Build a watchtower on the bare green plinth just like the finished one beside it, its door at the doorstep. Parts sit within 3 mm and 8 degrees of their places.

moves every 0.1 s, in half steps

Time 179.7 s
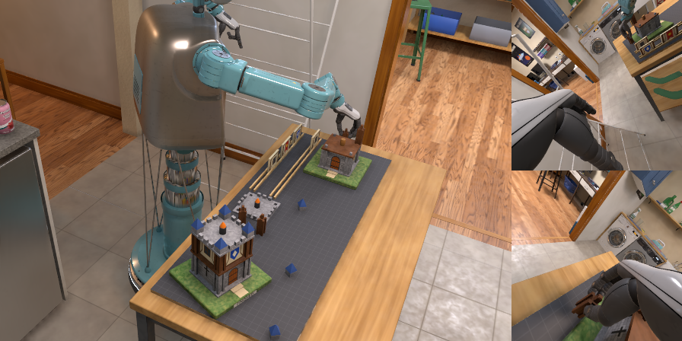C535 R604744662500600501599500487016t515531624i524562626m506563625e558680597 L488710774500600500400500508064t515508624i515400626m506457574e407703772

R470410464498524499500e503456470
R467408461500526500500e501460470
R466416458499526502500e500462471
R466444455499528502500
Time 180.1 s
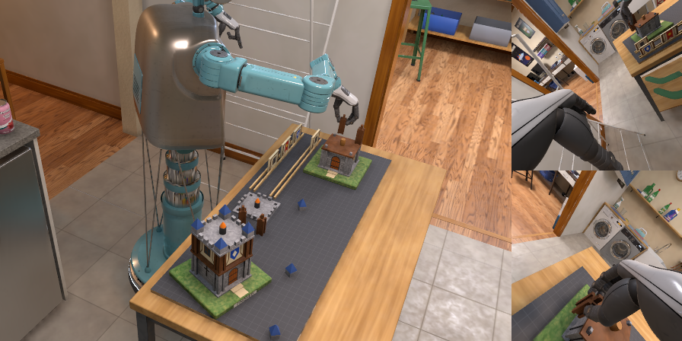C535 R597726654500600501595500469016t515531624i524562626m506563625e558671590 L488710774500600500400500508064t515508624i515400626m506457574e407703772

R465474457499528502500
R475492469499520502500
R486500483499512502500
hold
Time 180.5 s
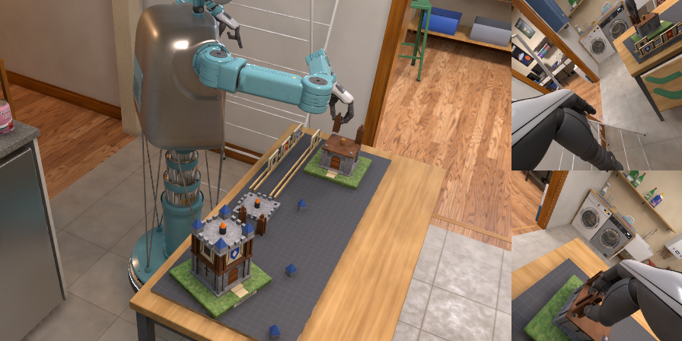C535 R592722648500600501590500455016t515531624i524562626m506563625e557671586 L488710773500600500400500508064t515508624i515400626m506457574e407703772

R498502499
hold
hold
R500502500499502497500
R497504501501502494500
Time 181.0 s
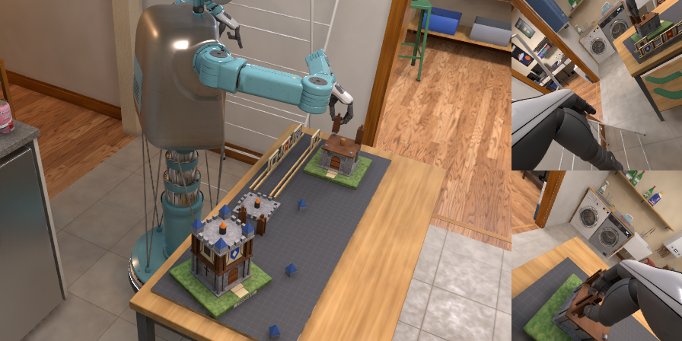C535 R592723647500600500589500454016t515531624i524562626m506563625e557671587 L488710774500600500400500508064t515508624i515400626m506457574e407703772

R497506503501502494500
R497508501
R500510500
R500512500
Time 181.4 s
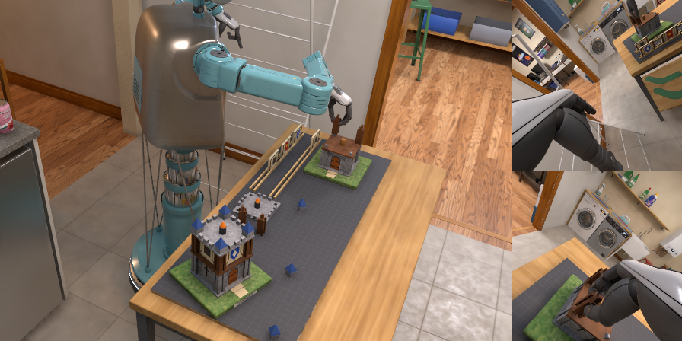C535 R591724648503600500589497454016t515531624i524562626m506563625e557672587 L488710774500600500400500508064t515508624i515400626m506457574e407703772

R500512500
R500510500
R500510500
R500510500
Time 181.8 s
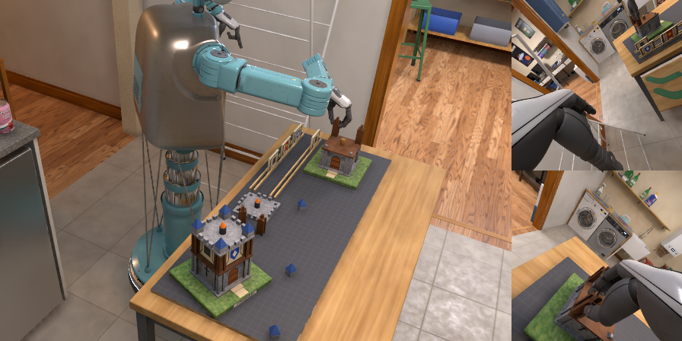C535 R591727648503600500588497454016t515531624i524562626m506563625e557673587 L488710774500600500400500508064t515508624i515400626m506457574e407703772

R500508500
hold
hold
R500500500i499492497m500495498
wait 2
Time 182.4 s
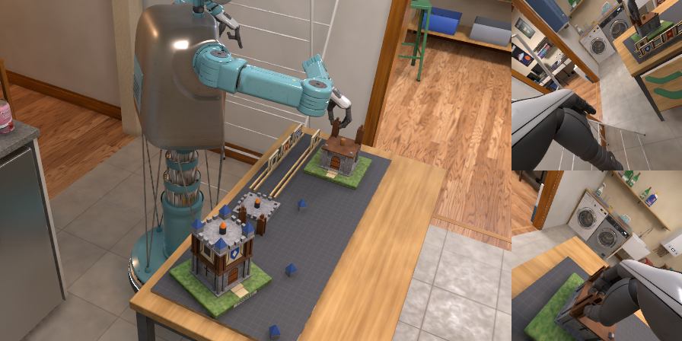C535 R591727648503600500588497453016t515531624i524561625m506562625e557673587 L488710774500600500400500508064t515508624i515400626m506457574e407703772

hold
Rt501507498i499496499m500497499
Rt500501500i500499500m500499500
Rt500499500i500501500m500501500
Rt500499500i500501500m500502500
Rt500498500i500502500m500502500
Rt500498500i500503500m500503500
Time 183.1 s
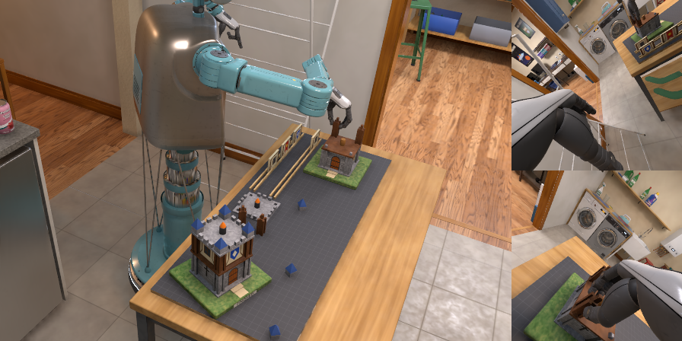C535 R591727648503600500589497454020t514529624i524563626m506564625e557673587 L488710774500600500400500508064t515508624i515400626m506457574e407703772

Rt500495500i500506500m500505500
Rm500504500
Rt501497500
hold
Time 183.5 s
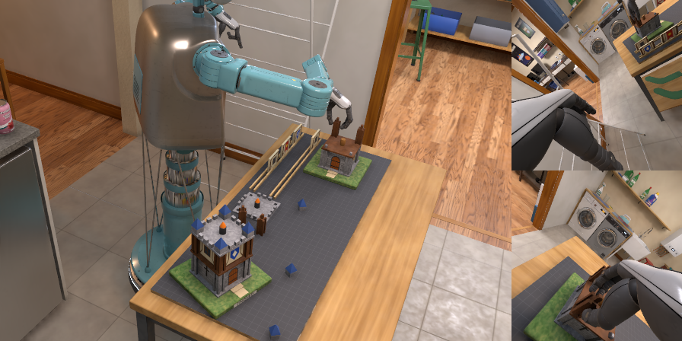C535 R591727648503600500589497454030t515524624i524569626m506569625e557674587 L488710774500600500400500508064t515508624i515400626m506457574e407703772

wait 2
R500498500
R500494500500500504500
R502480501499500506500
R502454501
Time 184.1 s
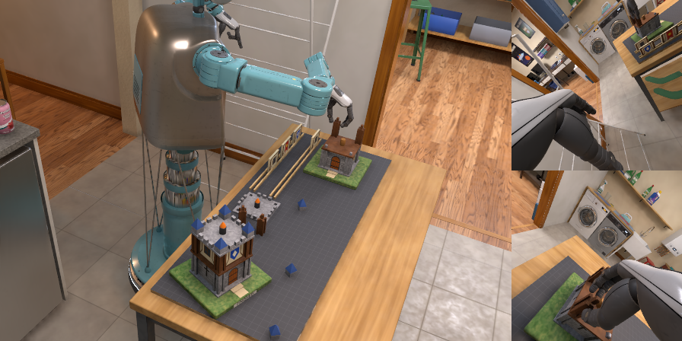C535 R591724648500600500589500454030t515524624i524569626m506569625e557673587 L488710774500600500400500508064t515508624i515400626m506457574e407703772

R500426500499500502500e504456502
R500404500e502424501
R500400500e497406501
R500410500e493412501
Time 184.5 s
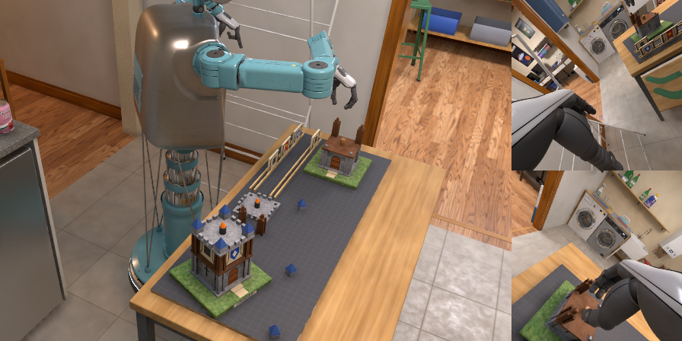C535 R591705648500600500589500453030t515524624i524569626m506569625e557659587 L488710774500600500400500508064t515508624i515400626m506457574e407703772

R500432500e491430500
R500460500e495456502
R500482500e495476502
hold
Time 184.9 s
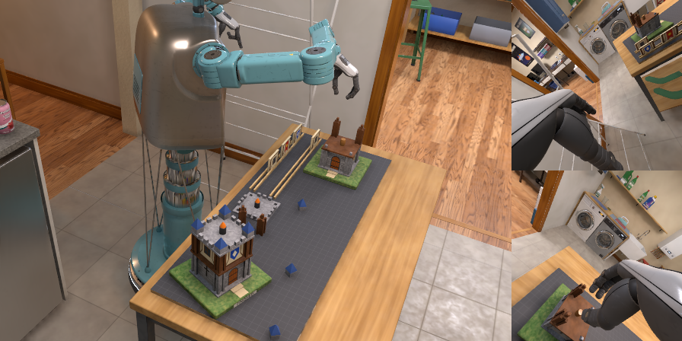C535 R591697648500600500589500453030t515524624i524569626m506569625e556648587 L488710774500600500400500508064t515508624i515400626m506457574e407703772

hold
R500500500
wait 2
R498504499500496504500
R491510500502488510500
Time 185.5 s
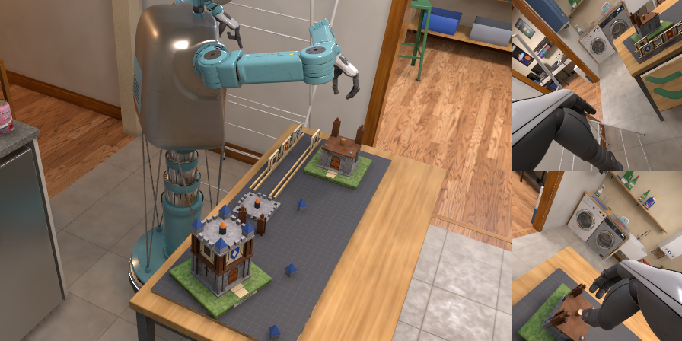C535 R591697648499600500589501454030t515524624i524569626m506569625e556648587 L488710774500600500400500508064t515508624i515400626m506457574e407703772

R483516499505476518500e497522477
R475520497507466523500e496536461
R469522495509456524500e492542455
R467520491511446523500e487550443
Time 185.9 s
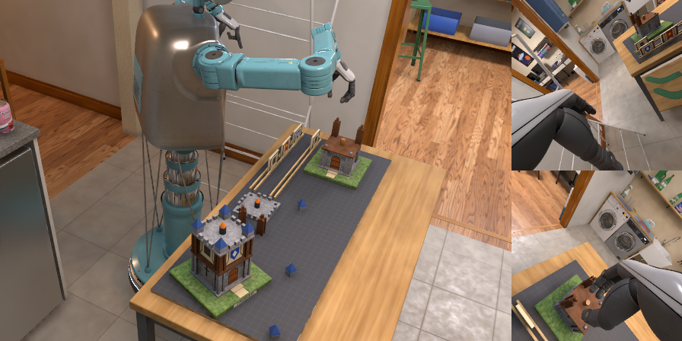C535 R586701647484599502596516477030t515524624i524569626m506569625e555654580 L488710774500600500400500508064t515508624i515400626m506457574e407703772

R465512484515440520500e478546437
R464508477515436516500e472546432
R467498472517434506500e464542430
R472494465516436499500e459544431
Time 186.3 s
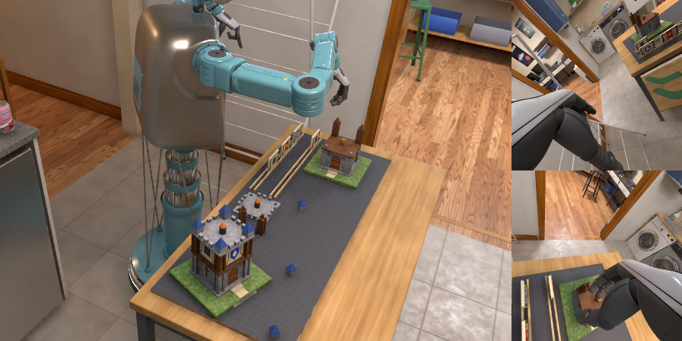C535 R578703643472596503593526524030t515524624i524569626m506569625e549664566 L488710774500600500400500508064t515508624i515400626m506457574e407703772

R479488459516438490500e452534432
R483486457512442484500e452524438
R484482458508448477500e450514442
R487482461505454476500e454508452
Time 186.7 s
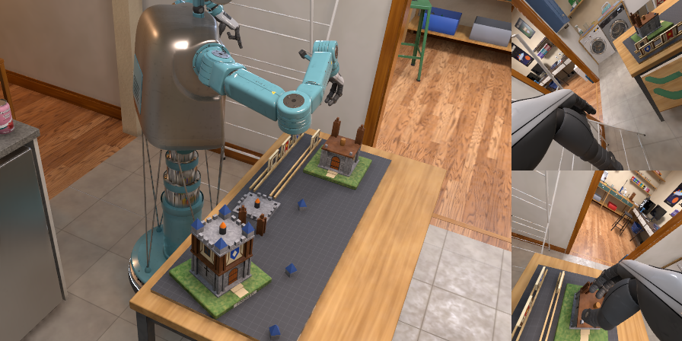C535 R574700634483598501577513562030t515524624i524569626m506569625e539670553 L488710773500600500400500508064t515508624i515400626m506457574e407703772

R491484467502462477500e458504458
R493486472501470478500e464498468
R494490480500478485500e473498477
R499492488500486491500e487502490
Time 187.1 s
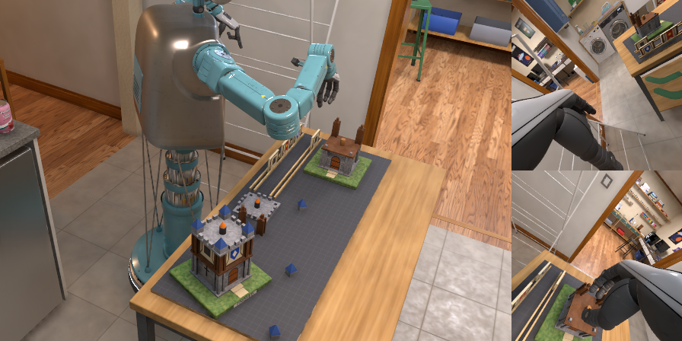C535 R573697628498600500562501579030t515524624i524569626m506569625e531670546 L488710773500600500400500508064t515508624i515400626m506457574e407703772

R500498496e496500498
hold
hold
R500500500
Rt500499500i499501500m500501500
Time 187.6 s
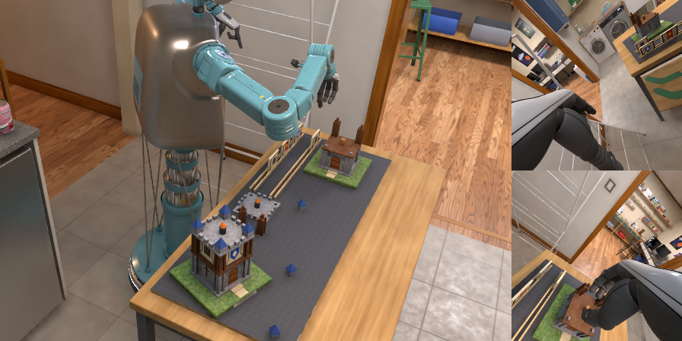C535 R573696628500600500560500580030t515524624i524569626m506569625e530670545 L488710774500600500400500508064t515508624i515400626m506457574e407703772

R496502494501500498500
R491506485i500501500
R480520462498498499500
R466532436498496499500
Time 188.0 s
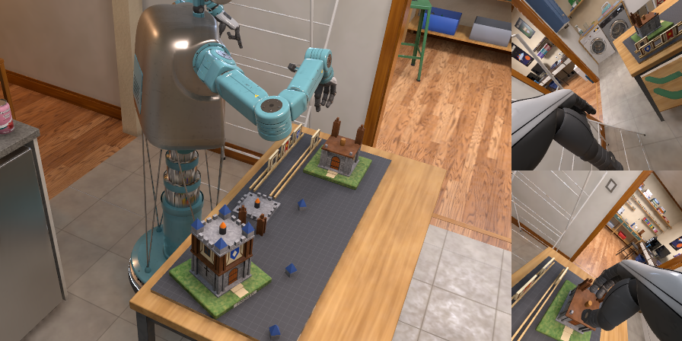C535 R570699622501600500559500581032t515524624i524570626m506570625e525668542 L488710774500600500400500508064t515508624i515400626m506457574e407703772

R452544409500494500500
R444552393500494500500
R443554390500494500500e360424469
R445552391500494500500e372442485
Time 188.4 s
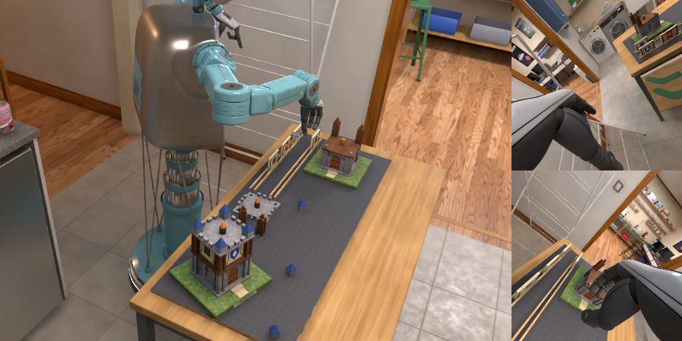C535 R558710601501600500555500583032t515524624i524570626m506570625e497654532 L488710774500600500400500508064t515508624i515400626m506457574e407703772

R445552391500492500500e387464496
R445554391499492502500
R445554391499494502500
R444552393497492501500
